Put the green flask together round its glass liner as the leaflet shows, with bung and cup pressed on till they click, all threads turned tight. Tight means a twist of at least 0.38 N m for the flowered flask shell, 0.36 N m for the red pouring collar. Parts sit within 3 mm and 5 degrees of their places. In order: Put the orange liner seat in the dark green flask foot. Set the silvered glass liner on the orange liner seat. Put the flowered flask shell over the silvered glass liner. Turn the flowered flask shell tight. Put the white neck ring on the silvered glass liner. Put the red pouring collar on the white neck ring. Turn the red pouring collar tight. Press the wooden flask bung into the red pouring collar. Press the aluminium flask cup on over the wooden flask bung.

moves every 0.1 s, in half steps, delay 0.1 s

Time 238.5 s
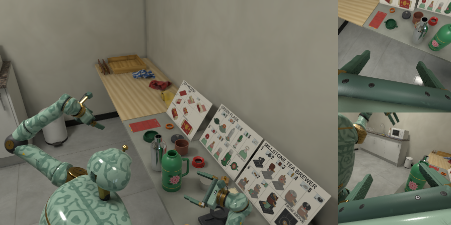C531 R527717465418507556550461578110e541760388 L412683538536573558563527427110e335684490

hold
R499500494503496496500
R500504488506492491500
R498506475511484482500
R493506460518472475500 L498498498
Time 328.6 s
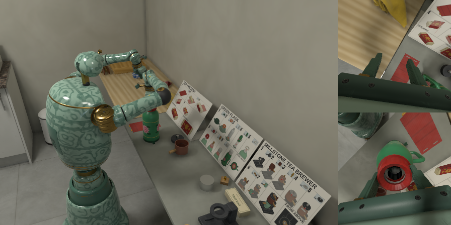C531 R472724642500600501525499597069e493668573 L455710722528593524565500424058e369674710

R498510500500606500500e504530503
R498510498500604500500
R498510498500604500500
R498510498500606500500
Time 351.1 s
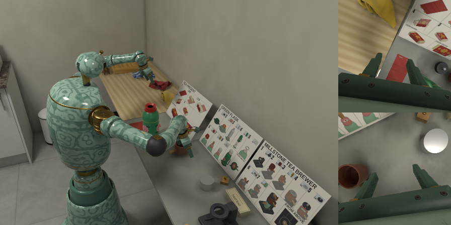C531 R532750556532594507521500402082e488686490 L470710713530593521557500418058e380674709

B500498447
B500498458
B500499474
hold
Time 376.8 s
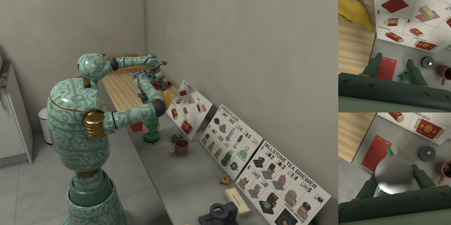C531 R472719643518591536590499456077e487675556 L490710696533593516545500410058e404674705

R500504500498500502500
R500498500500500500500
R500496500
hold
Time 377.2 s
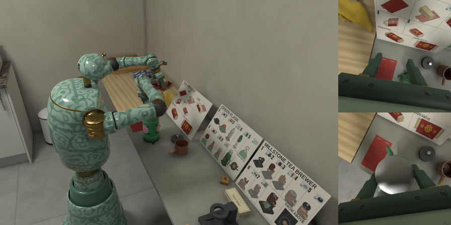C531 R473719643518591536590499456077e487675555 L490710696533593516545500410058e404674705

hold
hold
R500496498500500500515
hold
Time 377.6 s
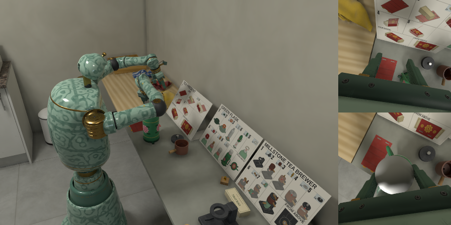C531 R473719643518592536590500457091e487675555 L490710696533593516545500410058e404674705

hold
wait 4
R498500500
R498500502
hold
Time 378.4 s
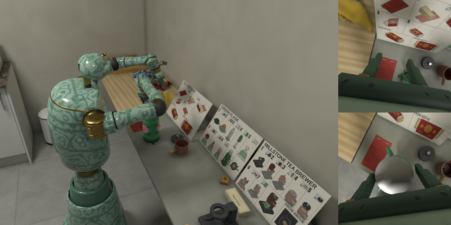C531 R473719643518592536590499456092e486674556 L490710696533593516545500410058e404674705

R498500500
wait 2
R498486500
R498468498
R502450490498504500500
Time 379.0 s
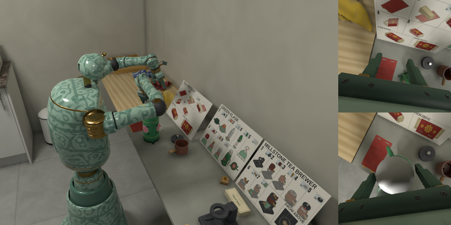C531 R472717643518592536590500457092e486672556 L490710696533593516545500410058e404674705

R504440478498506502500
R509450447495510503500
R517468414493516503500e519482436
R521486398493518505500
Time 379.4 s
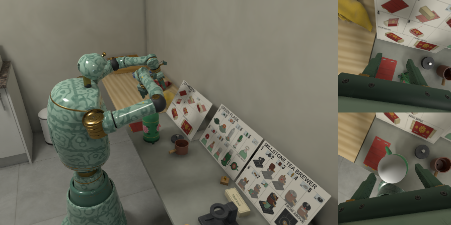C531 R473706637518592533588500452092e487666551 L490710696533593516545500410058e404674705

R520496396493516505500
R519502400493516505500
R516506407493516505500
R511506433493512503500
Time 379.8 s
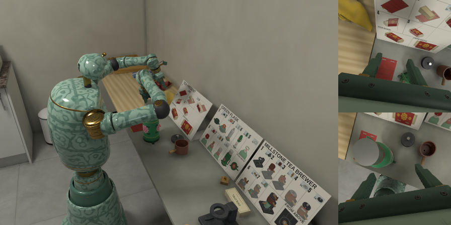C531 R478705613519594527580501440092e491666529 L490710696533593516545500410058e404674705

R507504459
R501504480498502502500
hold
hold
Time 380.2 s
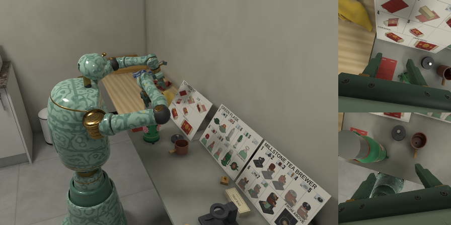C531 R480706605519595524578500437092e492666524 L490710696533593516545500410058e404674705

hold
hold
hold
hold
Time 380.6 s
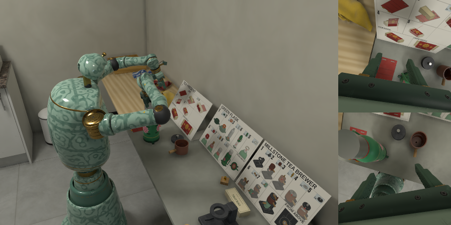C531 R480706605519595524578500437092e492666524 L490710696533593516545500410058e404674705

hold
hold
hold
hold
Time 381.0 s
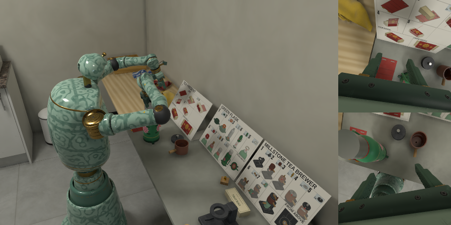C531 R480706605519595524578500437092e492666524 L490710696533593516545500410058e404674705

done
